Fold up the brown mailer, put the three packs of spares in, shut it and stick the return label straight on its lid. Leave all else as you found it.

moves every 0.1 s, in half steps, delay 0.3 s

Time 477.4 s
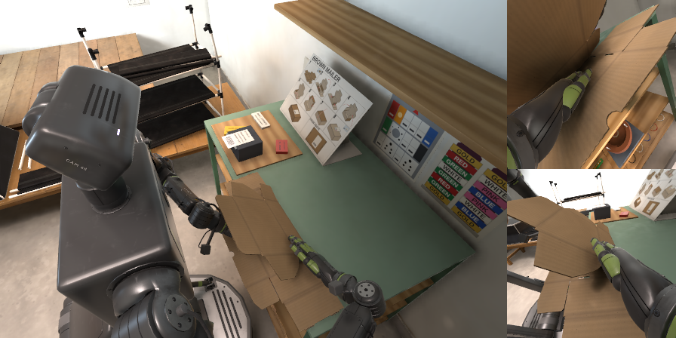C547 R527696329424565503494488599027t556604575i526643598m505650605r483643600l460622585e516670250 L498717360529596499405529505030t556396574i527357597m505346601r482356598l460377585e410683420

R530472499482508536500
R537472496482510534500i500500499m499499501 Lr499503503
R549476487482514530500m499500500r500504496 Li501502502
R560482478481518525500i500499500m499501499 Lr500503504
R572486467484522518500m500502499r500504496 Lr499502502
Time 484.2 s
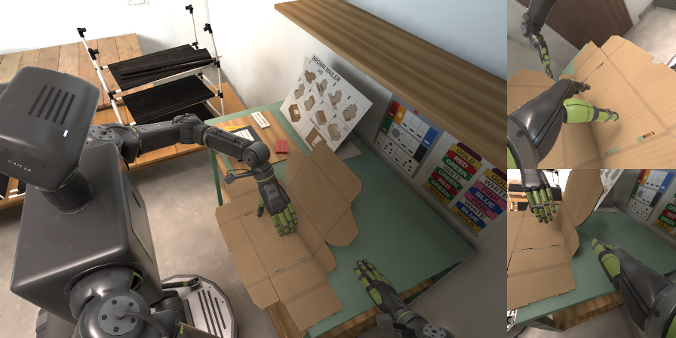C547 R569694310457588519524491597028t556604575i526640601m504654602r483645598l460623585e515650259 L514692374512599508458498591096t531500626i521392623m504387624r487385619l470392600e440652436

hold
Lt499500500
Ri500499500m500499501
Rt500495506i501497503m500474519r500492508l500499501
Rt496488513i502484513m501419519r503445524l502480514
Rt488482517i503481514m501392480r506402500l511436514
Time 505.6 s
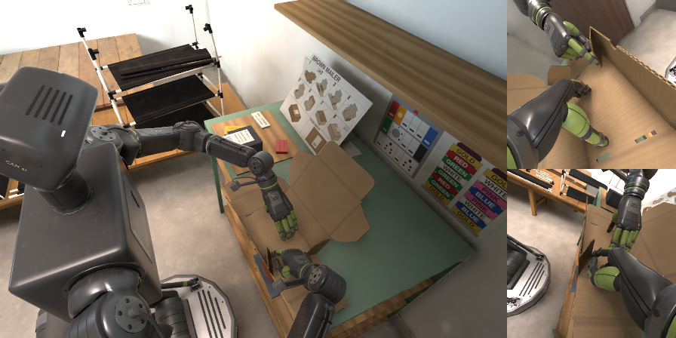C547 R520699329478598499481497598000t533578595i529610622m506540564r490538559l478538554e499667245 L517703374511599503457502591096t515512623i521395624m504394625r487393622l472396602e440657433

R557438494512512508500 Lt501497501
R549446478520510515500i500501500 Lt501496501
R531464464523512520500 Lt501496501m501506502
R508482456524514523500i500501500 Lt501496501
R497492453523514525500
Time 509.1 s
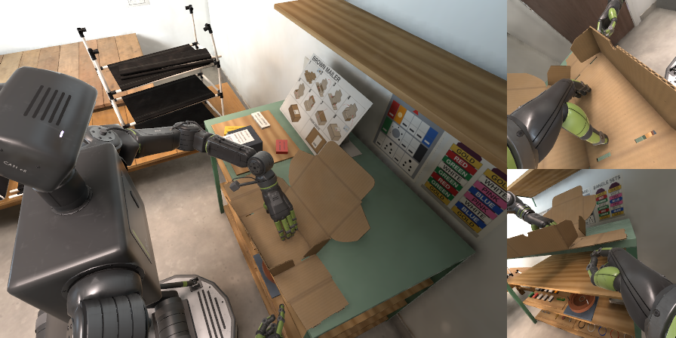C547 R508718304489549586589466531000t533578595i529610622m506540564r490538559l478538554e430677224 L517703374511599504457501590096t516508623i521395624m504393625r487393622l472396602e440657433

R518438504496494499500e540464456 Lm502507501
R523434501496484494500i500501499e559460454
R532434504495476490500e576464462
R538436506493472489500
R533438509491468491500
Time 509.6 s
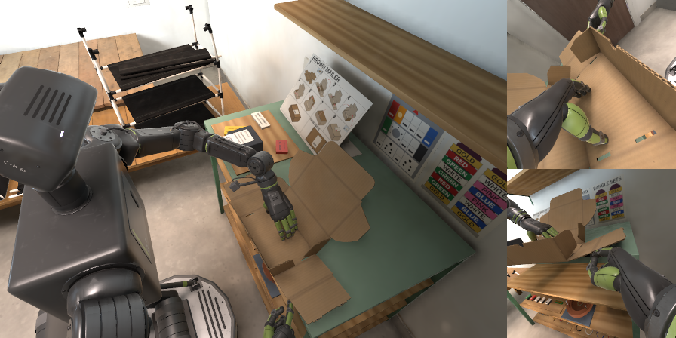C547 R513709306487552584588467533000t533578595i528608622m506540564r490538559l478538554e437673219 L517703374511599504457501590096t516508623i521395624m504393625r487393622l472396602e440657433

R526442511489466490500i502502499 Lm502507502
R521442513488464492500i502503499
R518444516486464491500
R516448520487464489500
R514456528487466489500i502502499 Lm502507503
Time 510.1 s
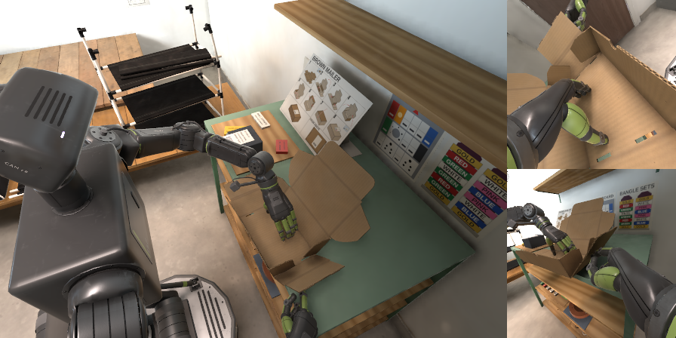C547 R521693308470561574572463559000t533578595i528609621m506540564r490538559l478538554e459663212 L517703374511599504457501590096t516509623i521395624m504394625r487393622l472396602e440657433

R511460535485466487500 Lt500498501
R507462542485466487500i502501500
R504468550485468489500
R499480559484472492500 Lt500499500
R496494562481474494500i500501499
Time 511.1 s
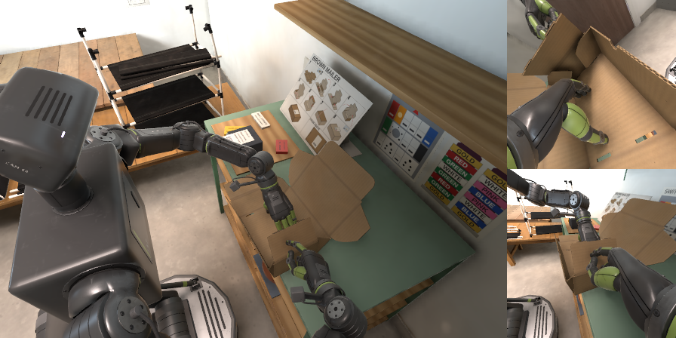C547 R523680327452583528521480596000t533578595i531610621m506540564r490538559l478538554e496660232 L517703374511599504457502590096t516508623i521395624m504394626r487393622l472396602e440657433

hold
Ri496499501
Ri494495502 Lm502506502
Ri494494503
hold
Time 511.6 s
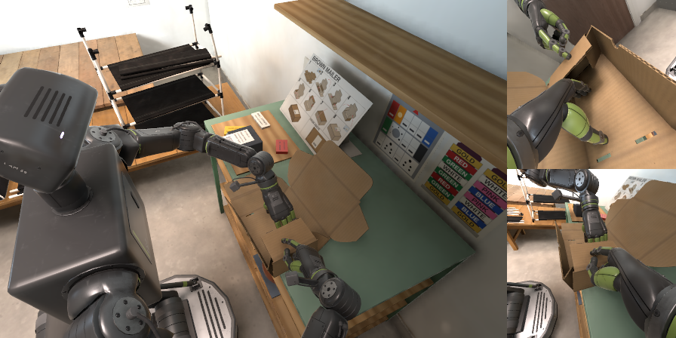C547 R522686330455588517516489598000t533578595i533615619m506540564r490538559l478538554e500661238 L517703374511599504457501590096t515509623i521395624m504394625r487393622l472396602e440657433

Ri493494503
hold
Ri492494502
Ri492494502
Ri491492503
Ri491491503
Ri491490503
Ri491489504
R503500491497504501500
R509474472511508506500i491490504
R513454447520510509500i493490503
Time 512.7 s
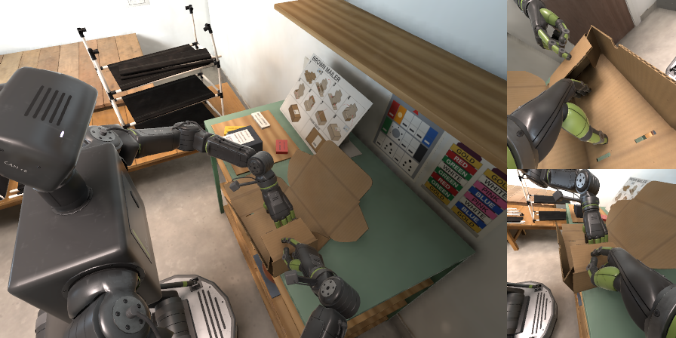C547 R522686331455588517515488598000t533578595i530613620m506540564r490538559l478538554e500661239 L517703374511599504457501590096t515508623i521395624m504393625r487393622l472396602e440657433

R520458420520512503500i495493501e463470429 Lt500500499
R521478404516510495500i498495501
R522502396515502488500i501499500 Lt500499500
R514518401514492484500i507507499
R489514420513480481500i507510498
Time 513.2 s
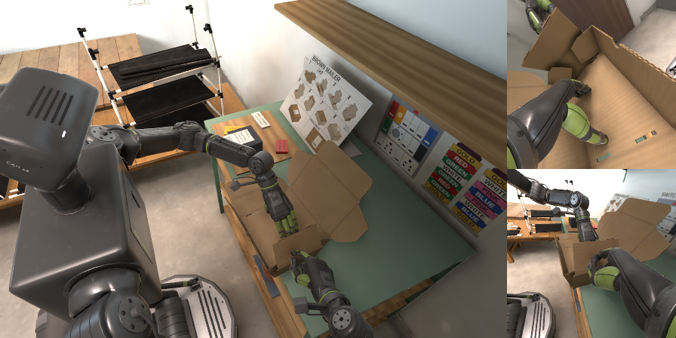C547 R526678316456583533523474594000t533578595i520600624m506540564r490538559l478538554e492656225 L517703374511599504457501590096t516509623i521395624m504394625r487393622l472396602e440657433

R468498445508474477500i507508498 Lm501506502
R467476479501474473500
R478458510494476473500
R494440538488478473500
R503430554482482471500
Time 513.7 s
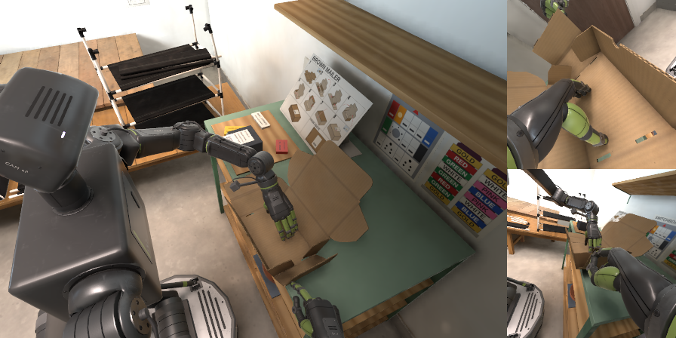C547 R525680298466587536504463593000t533578595i528609622m506540564r490538559l478538554e484652215 L517703374511599504457501590096t515509623i521395624m504394625r487393622l472396602e440657433

R508424564481484468500
R510430573482482471500
R513444589484478478500
R518456603486476485500
R518462609486476485500
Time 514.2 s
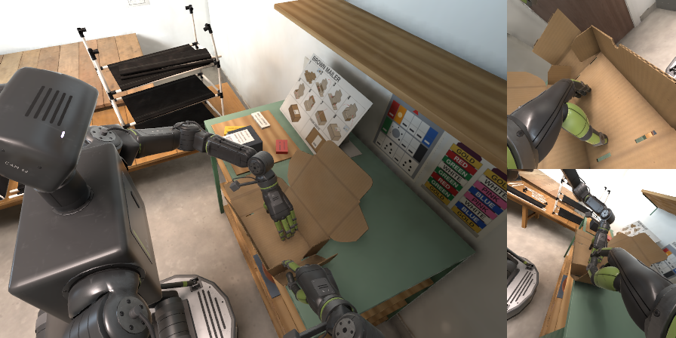C547 R524664309486597519479478595000t533578595i529610622m506540564r490538559l478538554e494649222 L517703374511599504457501590096t515508623i521395624m504394625r487393622l472396602e440657433

R516468598487478487500
R506482557492486491500 Lt501499500
hold
R499498497
R499498497502502501500
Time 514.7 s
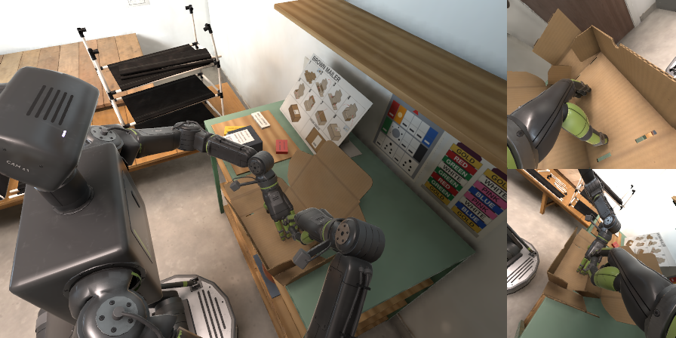C547 R529654334497600504457495590000t533578595i529610622m506540564r490538559l478538554e514646253 L517703374511599504458501591096t516508623i521395624m504394625r487393622l472396602e440657433

hold
hold
hold
hold
hold
hold
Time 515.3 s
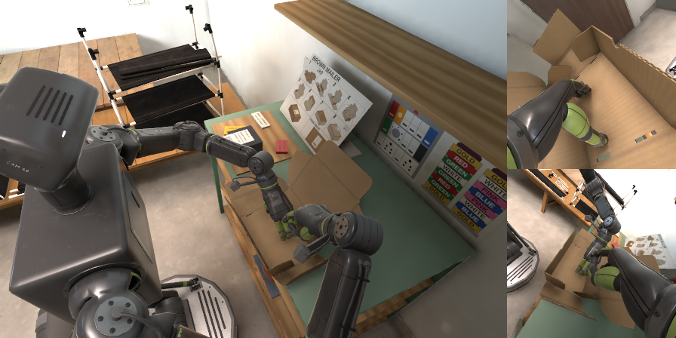C547 R529654334498600505457495590000t533578595i529610622m506540564r490538559l478538554e515646255 L517703374511599504458501591096t516509623i521395624m504394625r487393622l472396602e440657433

Rt499492509i499499500m500499505
Rt496470525i497498502m499500525r500500501l500500501
Rt490433531i496497502m500529554r500500502l501500502
Rt486424520i496497502m501553553r500501505
Rt486444506i497497501m501563533l501501504
Rt491467496m501537510
Rm500520500
Rr500501501
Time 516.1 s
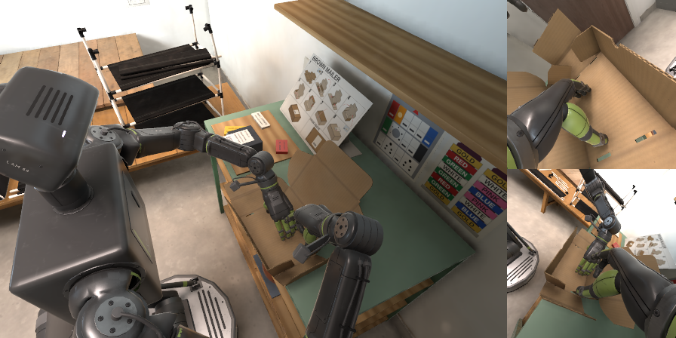C547 R529654334498600505457495590080t520502627i524607624m506586625r490538563l479538557e515646255 L517703374511599504458501591096t516509623i521395624m504394625r487393622l472396602e440657433

Rt499498499r500501501
Rm500502500r500501501 Lt500499500
Rr500501501l500500501
hold
hold
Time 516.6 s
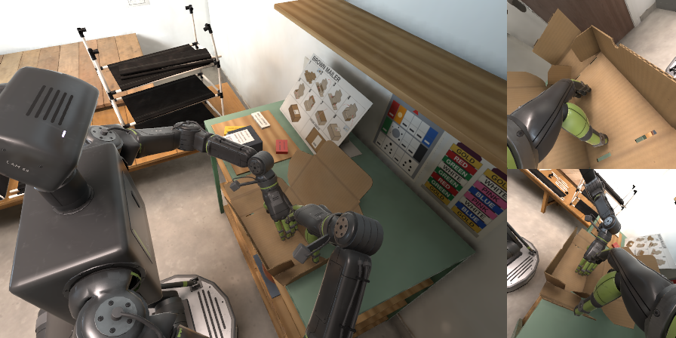C547 R529654334498600505457495590096t515488623i523606624m506606625r490540565l479539559e515646255 L517703374511599504458501591096t516509623i521395624m504394625r487393622l472396602e440657433

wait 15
Lm501507501
hold
hold
hold
hold
Lm502507502
hold
Lm502507503
hold
hold
hold
Lm501507502
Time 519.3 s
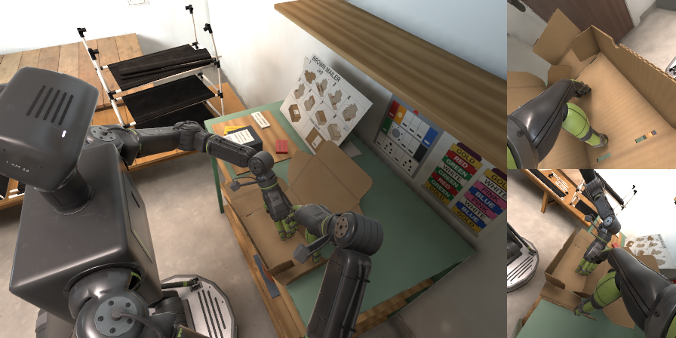C547 R529654334498600505457495590096t515488623i523606624m506607625r490540566l478539560e515646255 L517703374511599504457501590096t516509622i521395624m504393625r487393622l472396602e440657433

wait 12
L495474509506496506500
L492432516506492506500m501507501e509460518
L481408532504494501500t500503501m500501500
L460416546t499504501m499495499
L447426558m499494499
R494502504t500510502i500492502m500494500 L445434564499498502500t500501500
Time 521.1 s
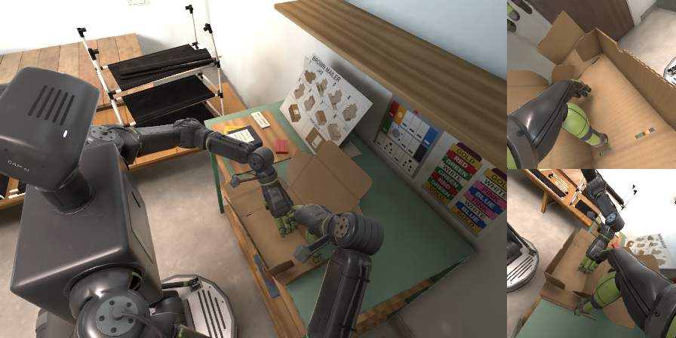C547 R529654334498600504457495590096t515488623i523606624m506607625r490540566l478539560e515646255 L517697376509599505455499589096t516508623i521395624m505400627r487393622l472396602e440653435

R488524530496498499500t500516502i500484501m500488500 L450450574494492504500t500501500m500498499
R479548558493496496500m500488500 L456464582489488507500
R474562572493496496500t500504500i500496500m500489500 L461484592484482511500
R473564569493496496500t500503500i500498500m500495500 L466498596479476512500
R474570559t500501500i500499500m501500500 L468504597479474514500
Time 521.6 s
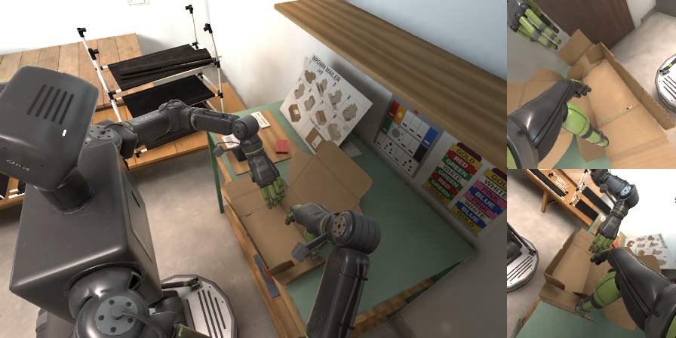C547 R528656336498600504457496590088t515496624i523597626m506601625r490540566l478539560e515647256 L504678391508600505452500588096t515512623i521395624m504394626r487393622l472396602e427644446

R473576550499498497500t500508500i500494500m500499500r500500499l500501499 L470506596479474514500
R477582537t500499500i500501500m500499500r500500501 L471506594479474514500e450484511
R483582526t500507500i500497500m500494500r500500499 L474506592479474514500
R489582513t500498500i500501500m500498500r500500501l501500500 L488510587479474514500
R495578503 L510522573480476515500
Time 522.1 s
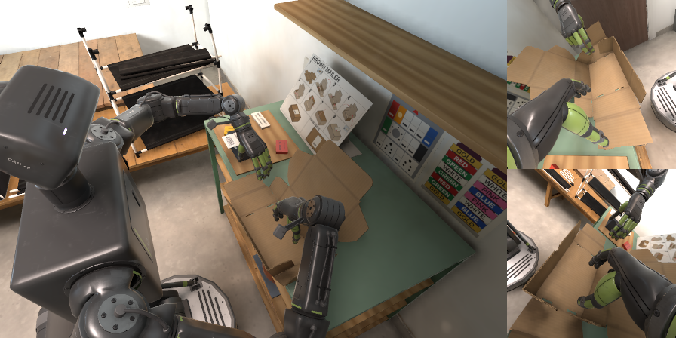C547 R522675353501600498454502589070t515505625i523589626m507592625r490540566l478539560e514654269 L495677417498599487434509575096t515512623i521395624m504394625r487393622l472396602e409641451

R499568497 L540536558482476517500
R499556497m500501500 L563548540484474518500
R499542497 L568564518484476516500
R499530497 L561574506485478512500
R501520498i500501500 L542554499492486506500t484489504
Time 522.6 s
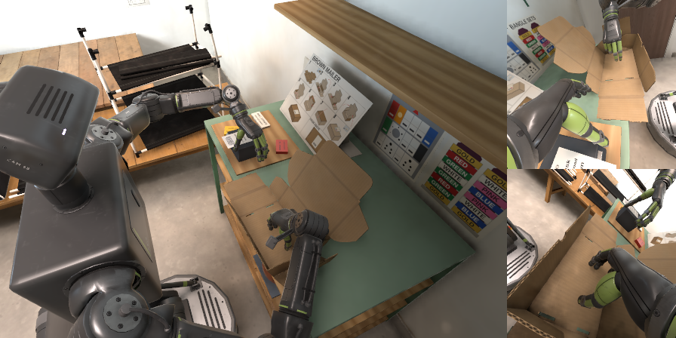C547 R519696358501600498454502589068t515505625i523589626m506589625r490540566l479539559e509663270 L494682438491594466417512555096t515512623i521395624m504394625r487393622l472396602e409641451

Lt494495501
Ri500502500m499503501 Lt499499500
Ri499503500 L499498497t500501500
Rt500499499
Rm499504501
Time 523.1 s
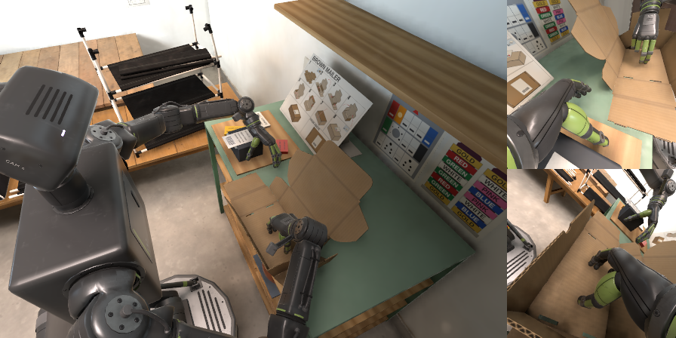C547 R519701358500600501454499589067t515505625i524587625m507587625r490540566l479539559e507666269 L506695440489588454409509539096t515511623i521395624m504394625r487393622l472396602e423648446

Ri499504500
R499518496m499504501 L503498497
Ri499504500m499505501
hold
Rt500500501i499504500m499505502
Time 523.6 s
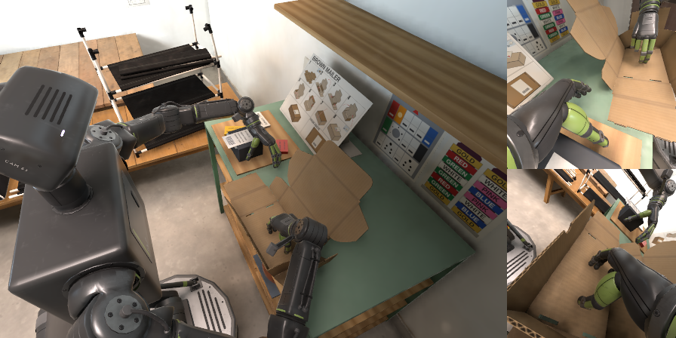C547 R519701358500600501454499589069t515504624i524588625m507588625r490540566l479539559e507666269 L506695440489588455409509540096t515512623i521395624m504394625r487393622l472396602e423648446

hold
Ri499505500m499505502 Lt505497501i500497500
Rm499506502 Lt534476502i501487495m500492499r500497499
Lt557446489i503474485m500480496r499488496l498496497
Lt553420469i505469478m500462484r497475488l495493495
Rm499507502 Lt516412454i504477481m500464480r496472483l491487489
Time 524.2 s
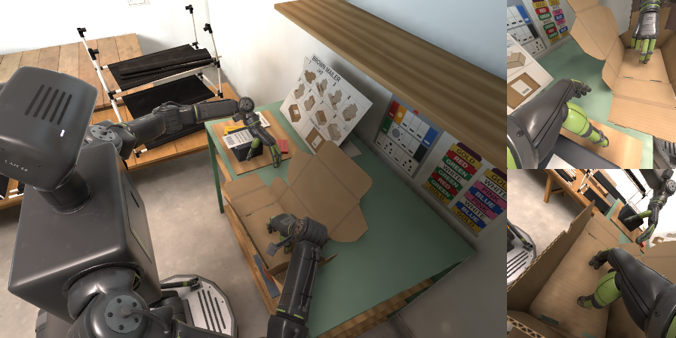C547 R519701358500600501454499589069t515504625i523589625m506588625r490540566l479539559e507666269 L506695440489588455409509540096t516511623i521394624m504394625r487393622l472396602e423648446

Ri500502500 Lt486435462i502488488m500480486l490484486
Rt500500499 Li501496495m500490491r498490492l493489489
Rm499508502 Lt490491496i501499499m500498497r499496497
Lt496502505i502502502m500518512r500509507l499499499
Rm498508502 Lt491510513i502513510m501576519r503552519l502522512
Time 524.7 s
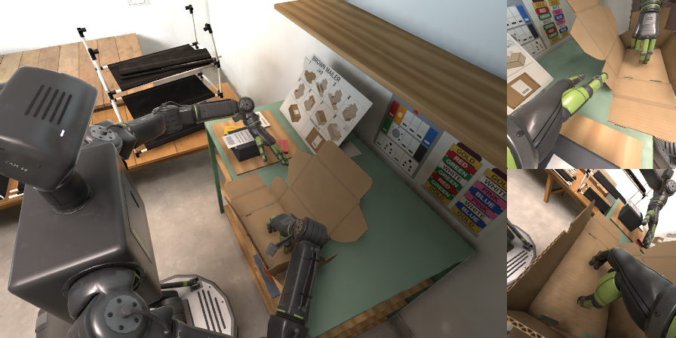C547 R519701358501600501454499589070t515504625i523590625m507588625r490540566l479539559e507666269 L506695440489588455409509540039t572410582i526361602m504351607r484363606l464385595e423648446

Ri501501500 Lt482516515i503519514m501606483r506594495l511564507
Rm498509502 Lt476517512i501523514m501584446r506587454l517579475
Rt500500501i501500500 Lt482511505i500516509m501537446r504549442l512554454
Lt491507503i500510505l507517458
Lt497503501m500500493l503500481
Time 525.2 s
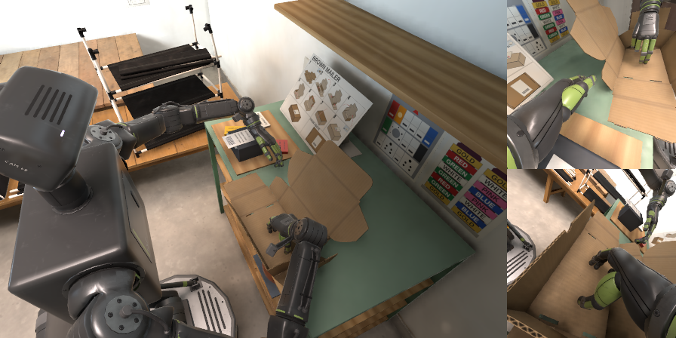C547 R519701358500600502454499589070t515504624i523591626m507588625r490540566l479539559e507666269 L506695440489588455409509540000t551409590i528373612m505424622r486415621l466409604e423648446

Rm498510502 Lt499502500m500499495r500499494l501499493
Ri501499500 L503510491498504499500i500501500r500499495
Ri500500499m499506502 L508532475498512499500t500501499r500499497l500500499
Rt500504500i500498500m500500501r500500499 L514550465499516502500r500500498
Rt500509500i499495500m500497500r500500497l500500497 L515554461502516501500
